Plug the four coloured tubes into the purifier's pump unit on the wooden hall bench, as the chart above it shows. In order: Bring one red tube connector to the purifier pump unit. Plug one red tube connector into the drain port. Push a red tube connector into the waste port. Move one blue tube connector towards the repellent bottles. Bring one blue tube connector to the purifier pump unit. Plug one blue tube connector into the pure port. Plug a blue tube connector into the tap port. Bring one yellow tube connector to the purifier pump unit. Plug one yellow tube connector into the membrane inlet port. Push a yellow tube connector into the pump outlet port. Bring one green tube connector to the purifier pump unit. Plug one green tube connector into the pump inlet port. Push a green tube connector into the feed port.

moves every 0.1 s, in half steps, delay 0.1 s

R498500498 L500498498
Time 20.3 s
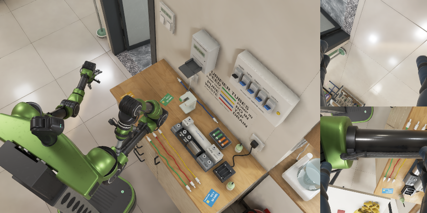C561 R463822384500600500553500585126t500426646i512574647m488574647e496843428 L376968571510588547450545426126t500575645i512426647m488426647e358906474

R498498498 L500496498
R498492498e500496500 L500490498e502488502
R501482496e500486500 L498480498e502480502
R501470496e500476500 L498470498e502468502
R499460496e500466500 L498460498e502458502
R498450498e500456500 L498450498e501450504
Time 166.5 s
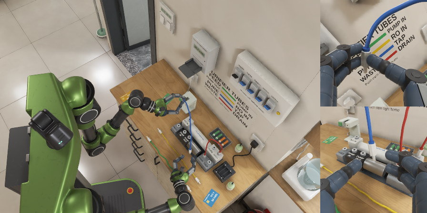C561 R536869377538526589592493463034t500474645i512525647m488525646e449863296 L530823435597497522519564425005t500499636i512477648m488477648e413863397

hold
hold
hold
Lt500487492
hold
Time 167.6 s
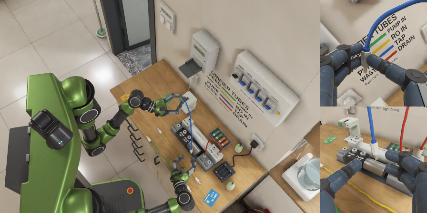C561 R536869377538526589592493463034t500474645i512525647m488525646e449863296 L530823435597497522519564425005t500499636i512477648m488477648e413863397

hold
R519492527493500495500
R537488553485498492500
R545492571485498492500
R537502568
R522506547
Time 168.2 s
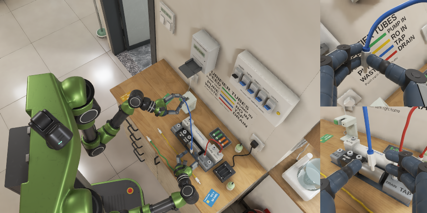C561 R542869386538531587592487464034t500474645i512525647m488525646e457861300 L530823435597497522519564425005t500499636i512477648m488477648e413863397

R509502523498500500500
hold
R498498500 L496498497
hold
hold
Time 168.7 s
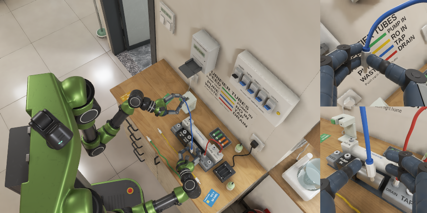C561 R543869389538531587592486464034t500474645i512525647m488525646e459861301 L530823435597497522519564425005t500499636i512477648m488477648e413863397

hold
hold
hold
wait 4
R494500497t500502500i500497500m500498500
R489500494t500505500i500494500m500495500 Lt500487493
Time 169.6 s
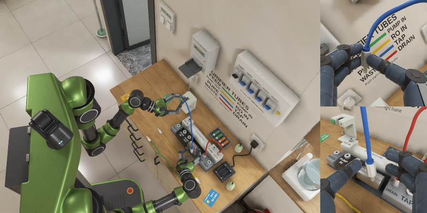C561 R543869389538531587592486464034t500474645i512525647m488525646e459861301 L530823435597497522519564425005t500499636i512477648m488477648e413863397

hold
Rt500505500i500494500m500495500
Rt500505500i500494500m500495500
Rt500505500i500494500m500495500
Rt500505500i500494500m500495500
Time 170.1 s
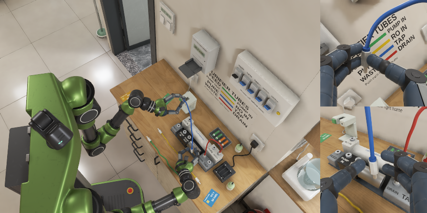C561 R542869389538531587592486464020t500481645i512517647m488518646e458861301 L530823435597497522519564425005t500499637i512477648m488477648e413863397

Rt500505500i500494500m500495500
Rt500505500i500494500m500495500
Rt500505500i500494500m500495500
Rt500506498i500495498m500496499
Rt500518491i500486493m500487494
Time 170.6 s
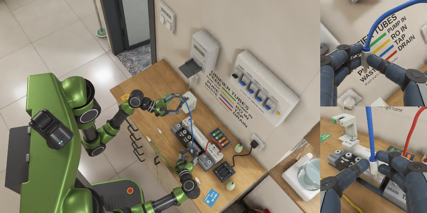C561 R542869389538531587592486464010t500485646i512511648m488513647e458861301 L530823435597497522519564425005t500499637i512477648m488477648e413863397

Rt500528483i500477487m500478489
Rt500532480i500473485m500474486
hold
Rt500529482
hold
